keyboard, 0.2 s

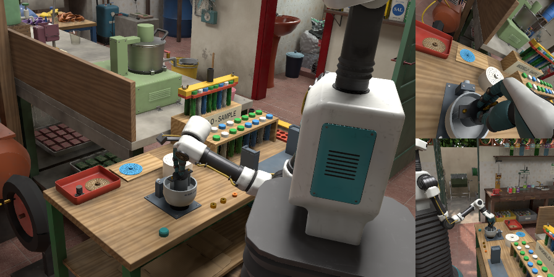R -47 737 1278, 0 100 1, -31 -1 95, 5, tips 15 38 124, 24 56 125, 6 58 125, -10 43 56, -22 42 51. Base. Camera 881, 3 43 90, 100 -6 0

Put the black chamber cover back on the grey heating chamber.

> f2 x5
